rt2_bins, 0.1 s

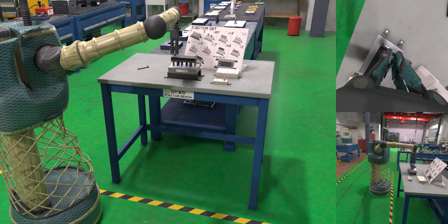R 833 -287 165, -1 1 -100, 71 71 0, 11. Base. Camera -621 -1765 706, 62 66 -42, 72 -69 -3

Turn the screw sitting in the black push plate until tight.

0 128 128 126 128 128 128 230 128 128 128
